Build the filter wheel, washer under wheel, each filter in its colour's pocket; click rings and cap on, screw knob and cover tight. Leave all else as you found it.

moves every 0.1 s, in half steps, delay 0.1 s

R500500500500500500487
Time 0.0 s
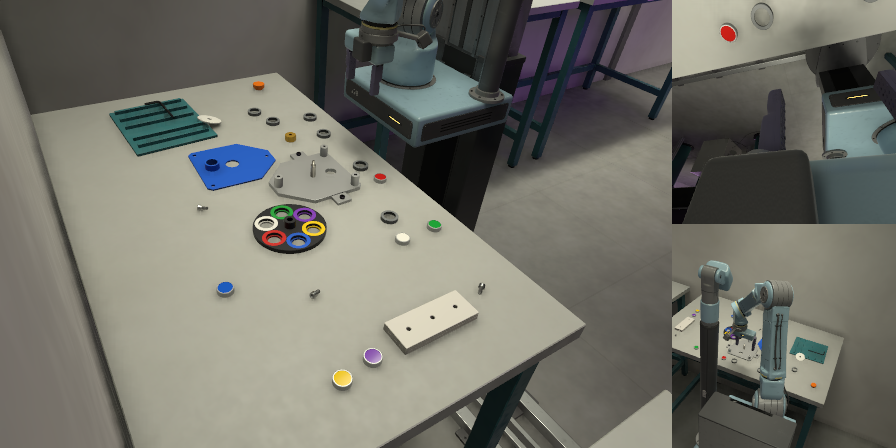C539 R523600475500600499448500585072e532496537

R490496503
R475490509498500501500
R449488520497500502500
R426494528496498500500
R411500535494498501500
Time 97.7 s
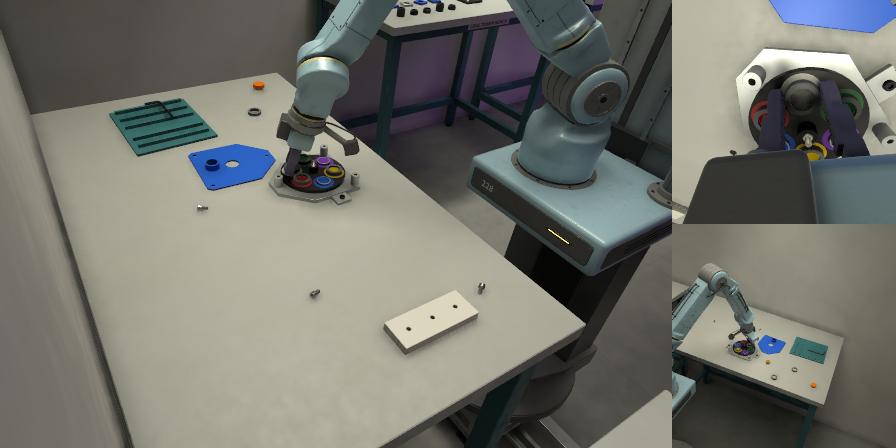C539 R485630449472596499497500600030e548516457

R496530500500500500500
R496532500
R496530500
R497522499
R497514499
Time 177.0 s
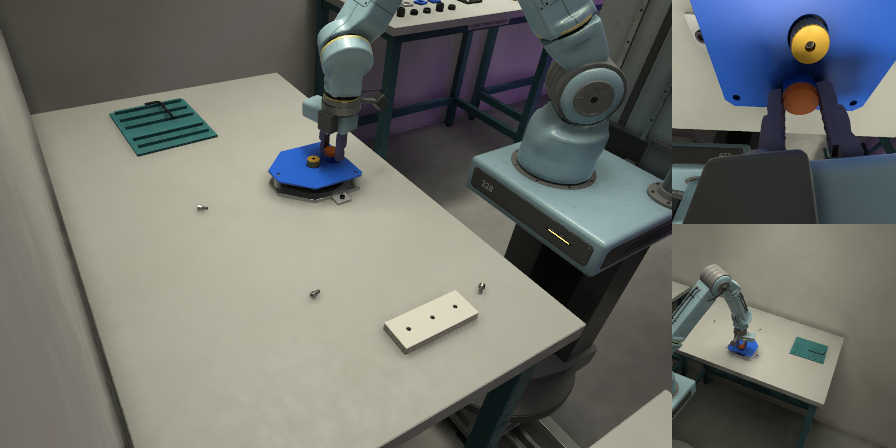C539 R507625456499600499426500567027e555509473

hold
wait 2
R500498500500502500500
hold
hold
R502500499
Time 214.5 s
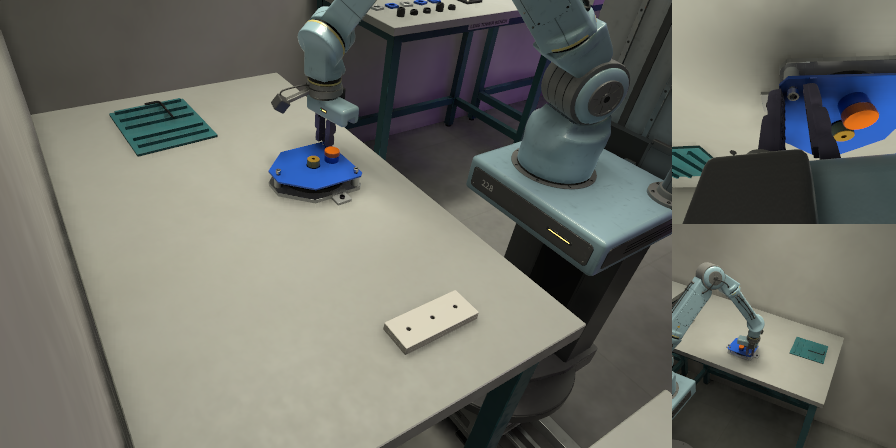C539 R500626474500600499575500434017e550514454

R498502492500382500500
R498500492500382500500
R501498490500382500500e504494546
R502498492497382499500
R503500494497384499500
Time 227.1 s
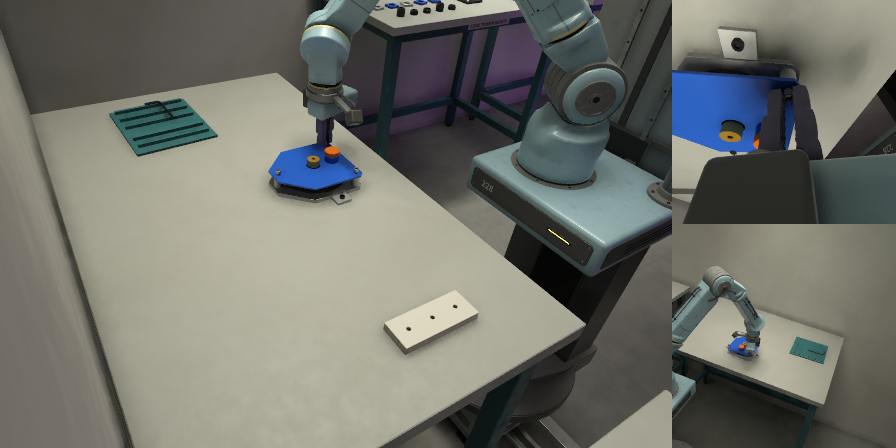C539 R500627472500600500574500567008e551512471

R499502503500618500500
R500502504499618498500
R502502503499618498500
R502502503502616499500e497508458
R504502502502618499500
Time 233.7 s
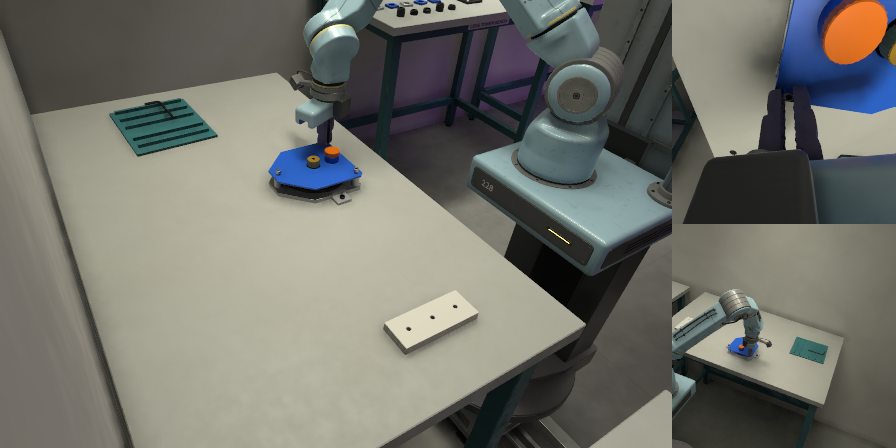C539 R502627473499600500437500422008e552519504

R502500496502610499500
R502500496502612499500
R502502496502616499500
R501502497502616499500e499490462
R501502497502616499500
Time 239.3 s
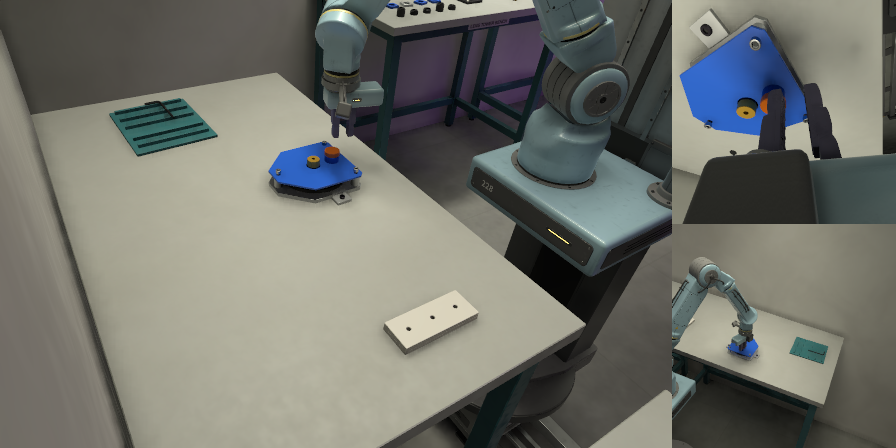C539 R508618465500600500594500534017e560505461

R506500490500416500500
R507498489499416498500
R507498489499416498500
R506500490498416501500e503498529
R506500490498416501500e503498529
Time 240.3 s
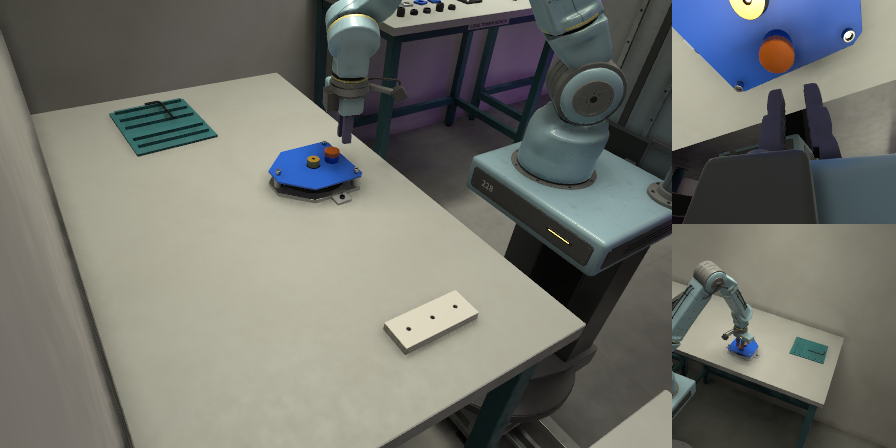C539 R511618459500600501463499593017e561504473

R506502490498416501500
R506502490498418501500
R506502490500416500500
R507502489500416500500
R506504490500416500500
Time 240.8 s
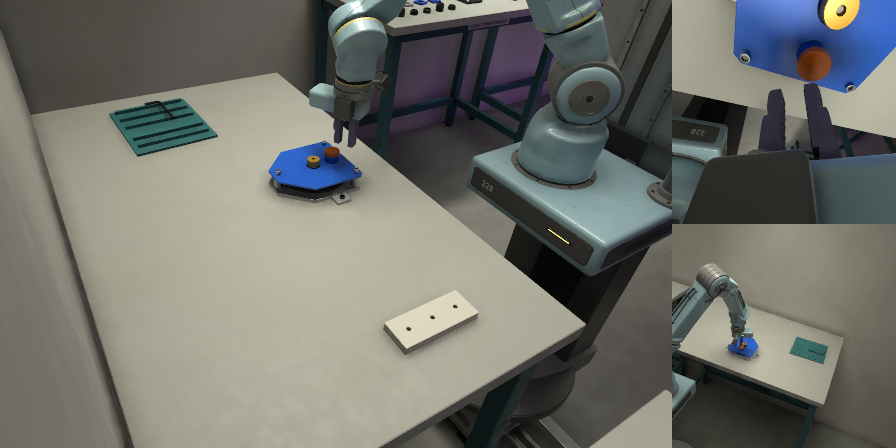C539 R513618457500600501408499538017e561505478

R506504490500416500500
R506504490499416498500
R507504489499416498500
R507506489498414501500e491512528
R505508488498416501500
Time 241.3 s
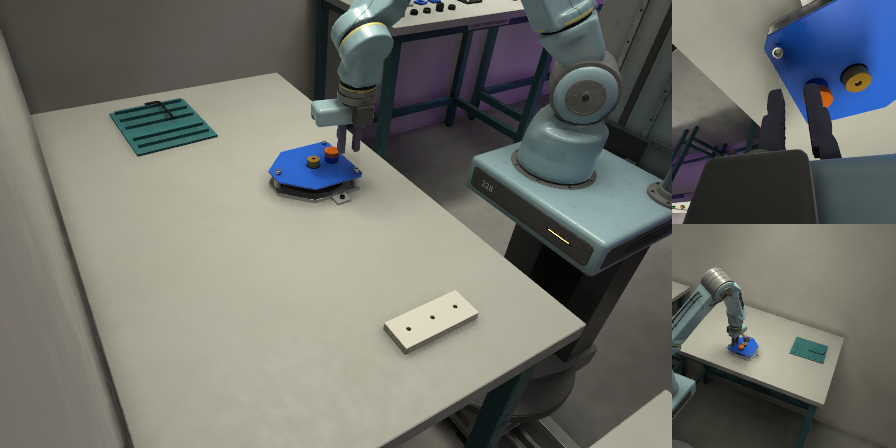C539 R515619454500600501408500460017e559507484

R504510491500416500500
R506510490500416500500
R507514489499418498500
R506520490499422498500
R505524493500438500500
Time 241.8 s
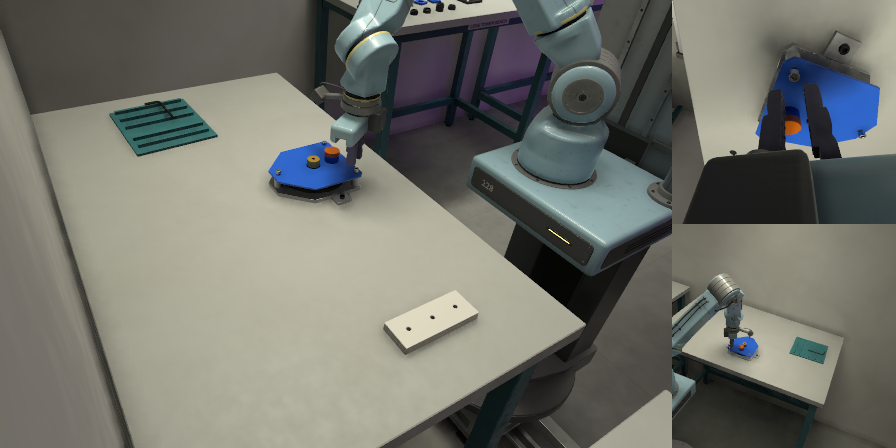C539 R516622451499600500456500410017e556511490

R504522495498460501500
R501514497498480501500
R500506500500494500500
R500500500
hold
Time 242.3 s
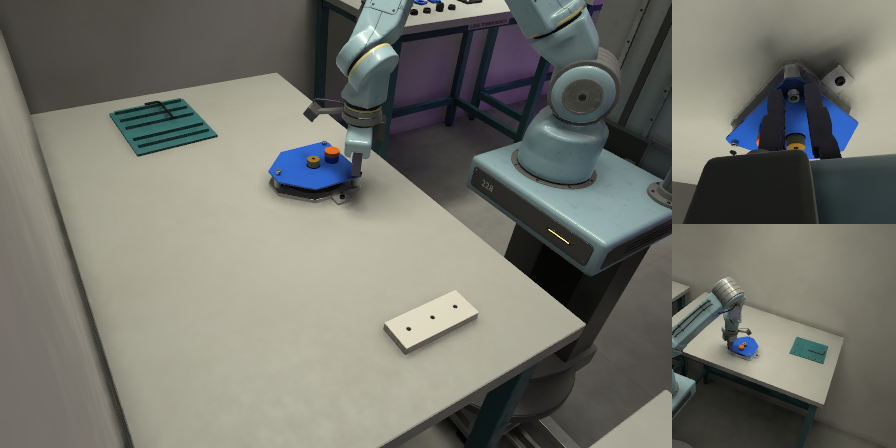C539 R517626450499600500489500401017e552514491

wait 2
R500502496
R499504494
R499502494
R499500498500500500483
hold
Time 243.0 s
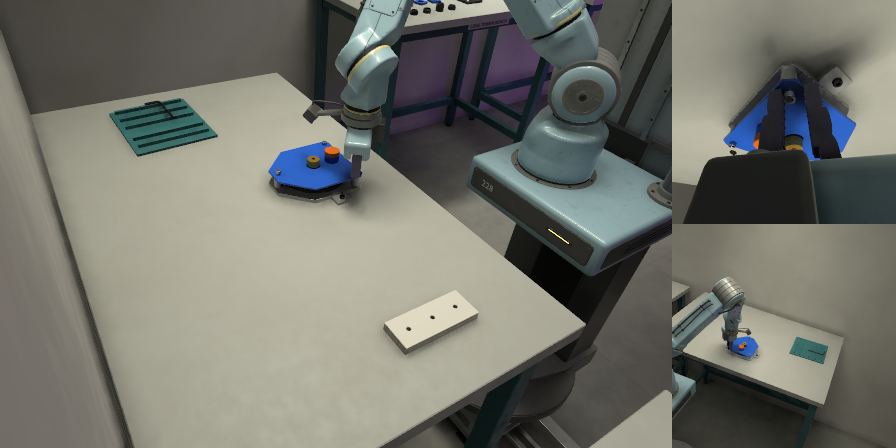C539 R516627449499600500489500401017e551515491

hold
hold
hold
hold
R500500500500506500500
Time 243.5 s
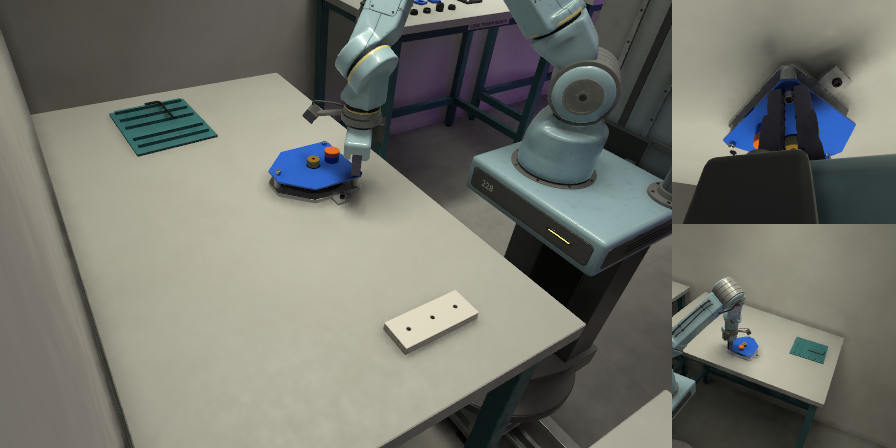C539 R516627449499600500489500401009e551515490

R502500499500538500500
R503500498500572500500
R503500498500594500500e507488473
R503500498500604500500
R502500496502608499500
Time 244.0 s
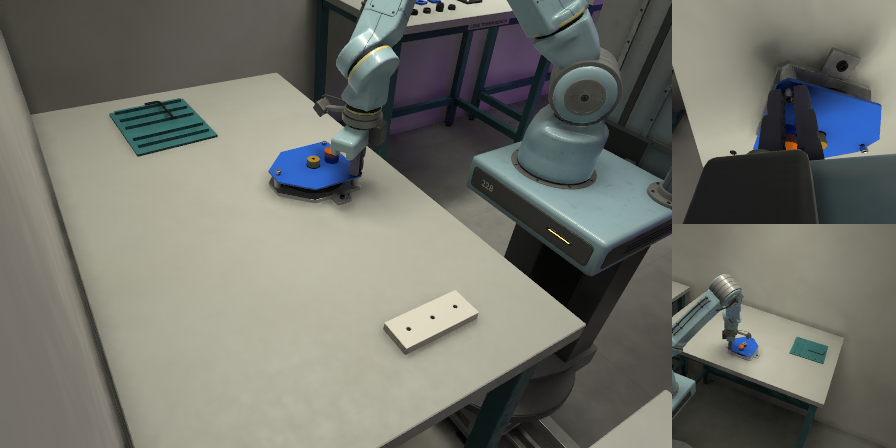C539 R517627449499600500445500416008e552513486

R502500496502610499500
R502500496503614501500
R501500497503618501500
R500500496502618499500
R500500496502616499500
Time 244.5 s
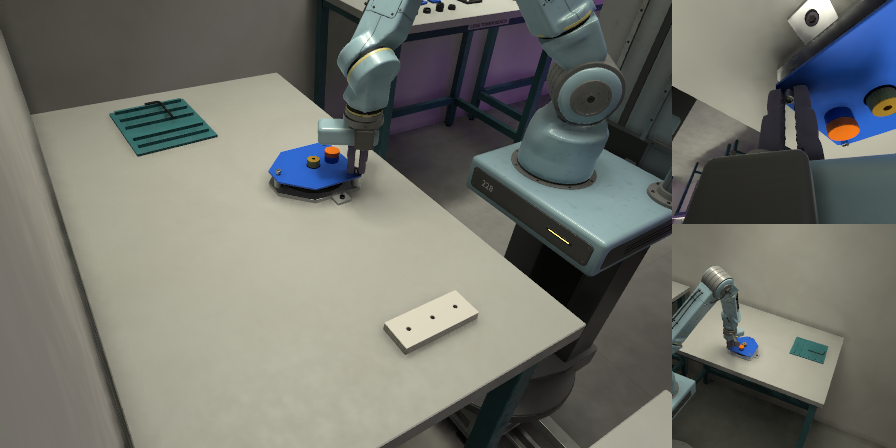C539 R517627448500600500400500507008e555509475

R498500497503618501500
R498500497502618499500
R496500498502618499500e504498467
R497500499502618499500
R497500499502618499500
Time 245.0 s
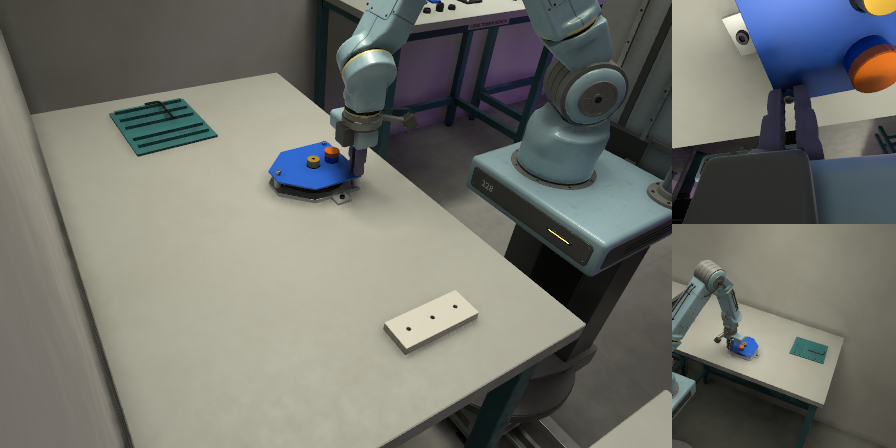C539 R517627447500600500462500593008e557507465

R497500499502618499500
R497500502502618499500
R497500502502618499500
R499500503502618499500
R499500503502618499500
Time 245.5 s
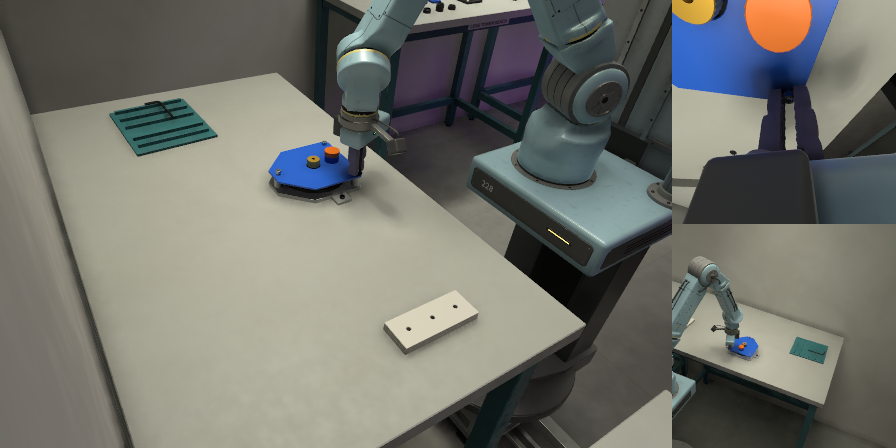C539 R516627447501600500566500575008e559507454

R499500503502616499500
R500500504500618500500
R502500503500618500500
R502500503500616500500e506506462
R502500503500618500500
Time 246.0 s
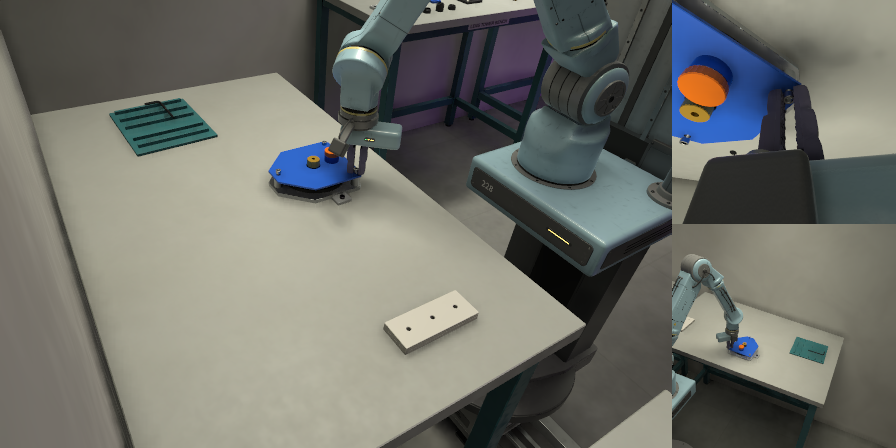C539 R515627448500600499596500473008e561509443

R504500502502618499500
R504500502502616499500
R504500500500618500500e510516453
R504500500501610502500
R504500500501596502500
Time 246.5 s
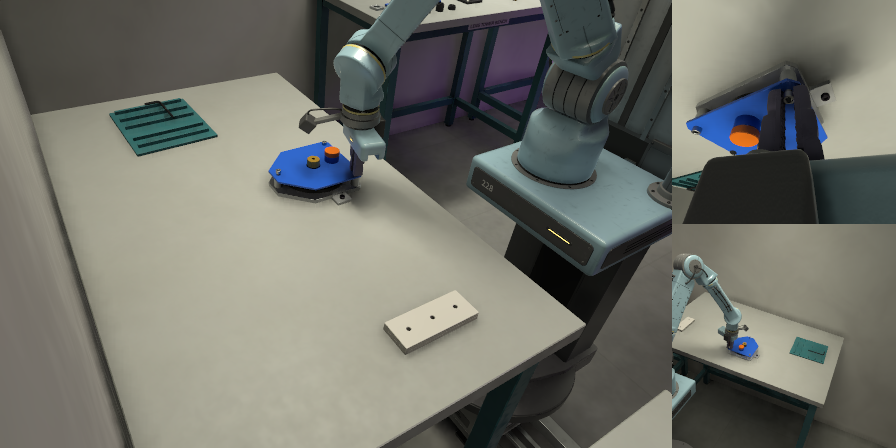C539 R516627449500600499518499402008e563512430

R502500499500564500500
R500500500500526500500
hold
hold
R500500500500498500510
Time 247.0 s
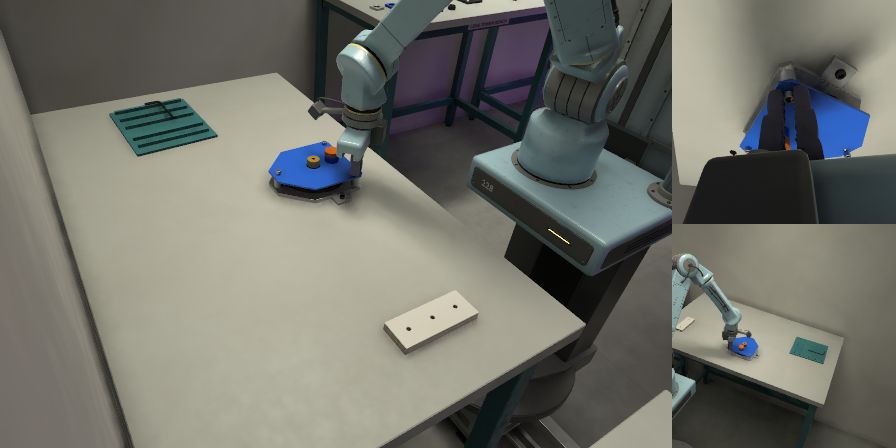C539 R517627449499600499470499405008e564515423

R500500500500500500508
hold
hold
R500500500500488500500
R498498504500454500500
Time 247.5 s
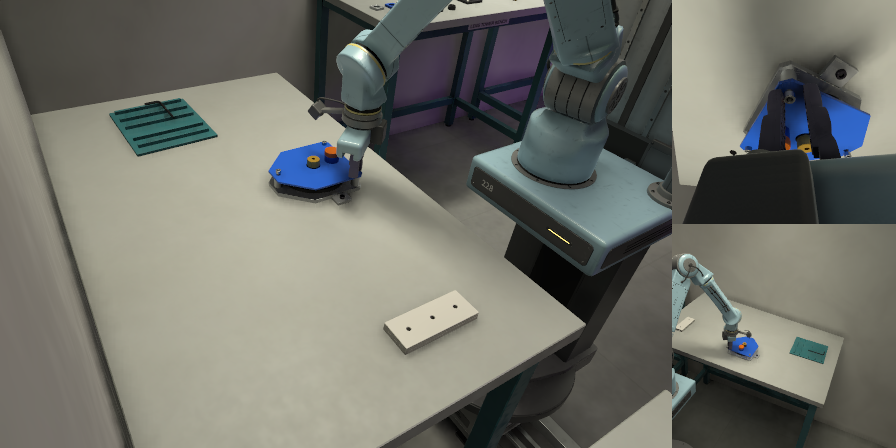C539 R517627449499600500470499405017e564515423

R496498505500422500500
R493498504500398500500
R493498500500386500500e489480557
R492498498500382500500
R494498497499382498500
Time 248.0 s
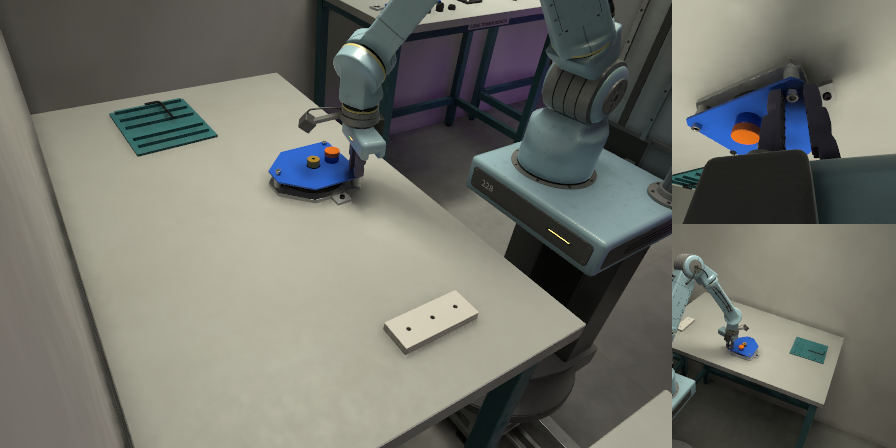C539 R516627449499600500543500409017e562511434

R496500493499382498500
R498500492498382501500
R498500492498384501500
R499500491500384500500
R502500492500382500500
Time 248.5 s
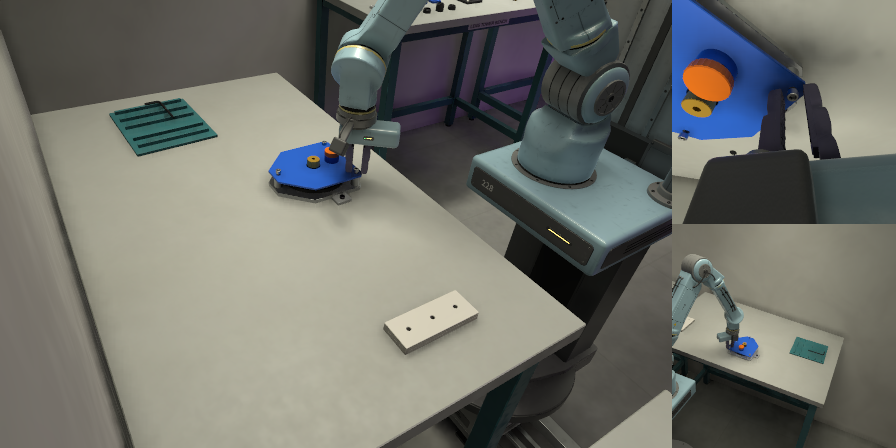C539 R514627448500600499600500499017e560508446

R505500493499382498500
R506500494499384498500
R506500494500382500500e495498540
R508500498500382500500
R509500499500384500500
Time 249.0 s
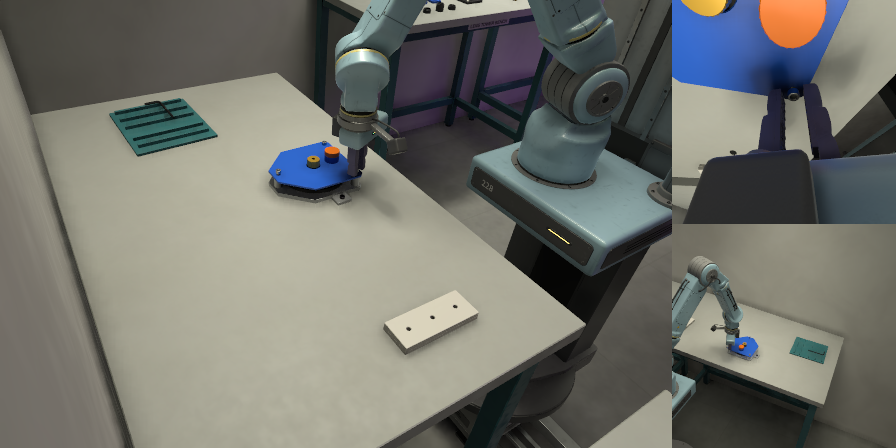C539 R516627446501600500545500589017e558507456

R509500499498384501500
R508500502498382501500
R507500505500382500500
R506500503500384500500
R506500506499382498500
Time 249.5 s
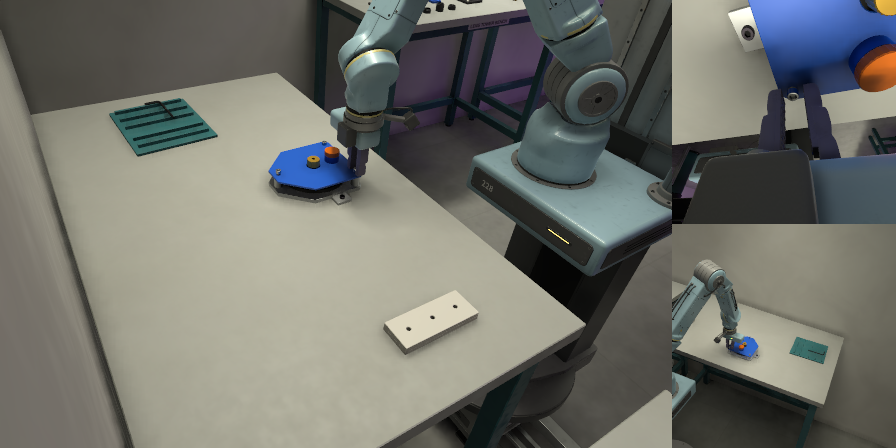C539 R518627446500600501439499580017e557507466

R503500510499382498500
R501500509498382501500
R500500507498382501500
R500500507500384500500
R498500508500386500500e489516550
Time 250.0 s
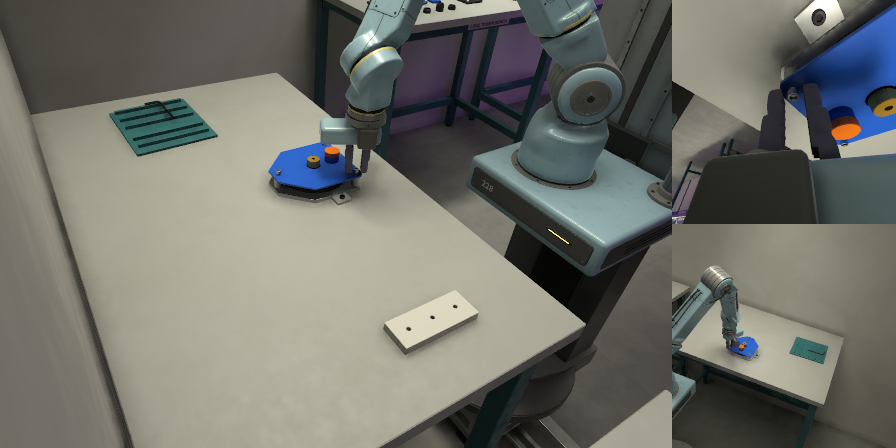C539 R518626448499600501402499481017e555509478

R497500506499390498500
R492500507497392499500
R492500502498400501500
R493502500500410500500
R495504496500444500500
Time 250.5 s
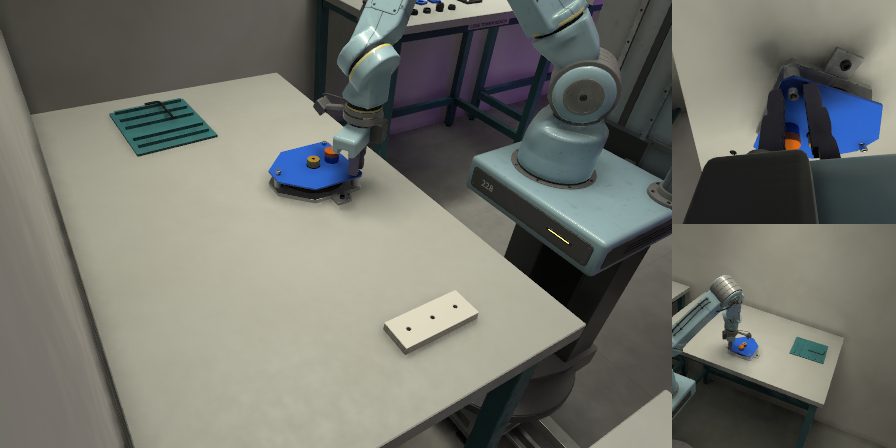C539 R517626450499600500464499407017e553513489

R497502495500480500483
hold
hold
hold
hold
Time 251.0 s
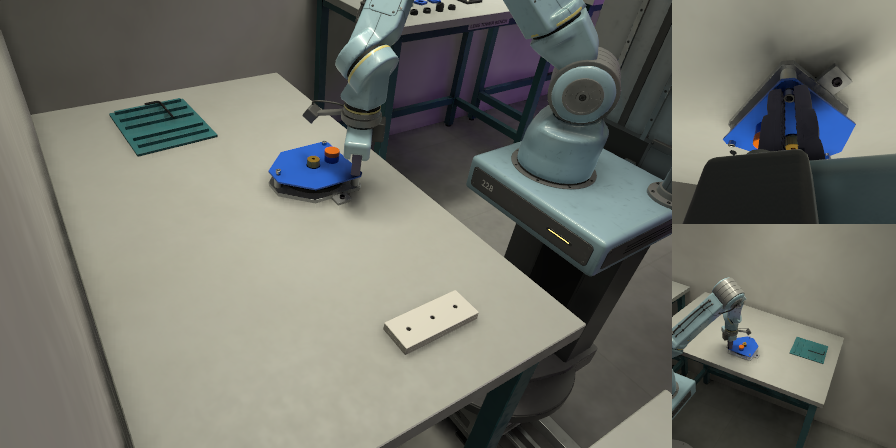C539 R516627449499600500489500401009e551515491

hold
R500500500500504500500
R502500499500534500500
R503500498500568500500
R503500498500592500500
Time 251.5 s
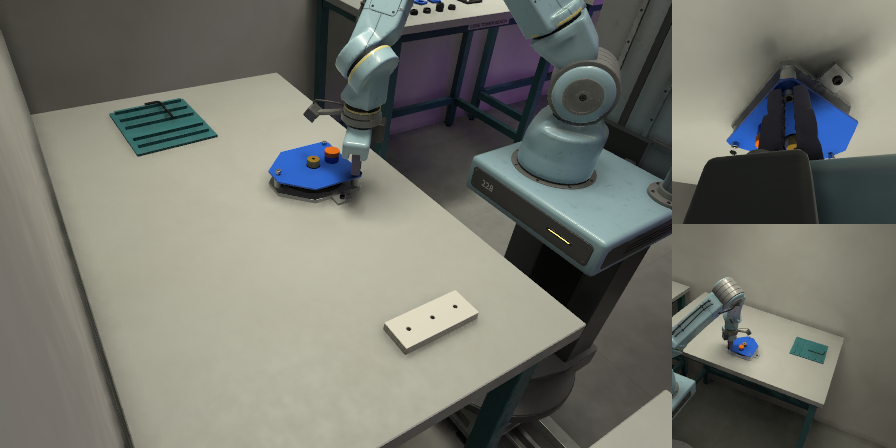C539 R516627449499600500485500401008e552514490

R503500498500602500500
R503500498500608500500
R502502496500612500500
R502502496502616499500
R501502495502616499500e506490462
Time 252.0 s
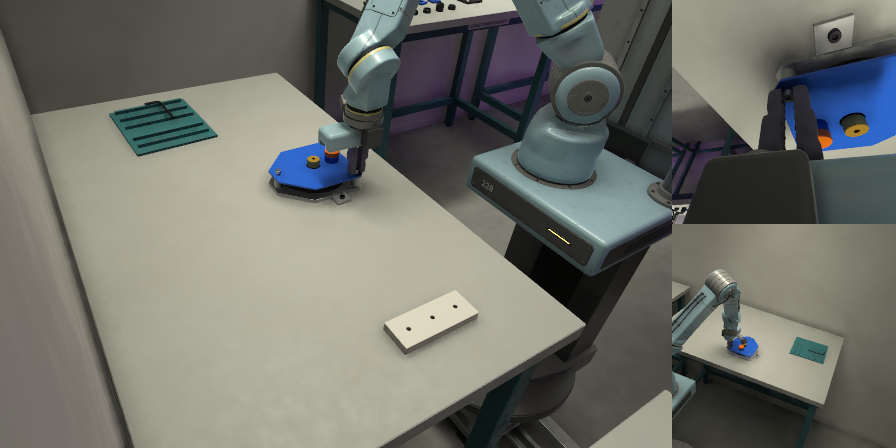C539 R517627448499600500408499461008e554510480

R500502496502616499500
R500502496502618499500
R498502497502618499500
R498502497502618499500
R498502497502618499500
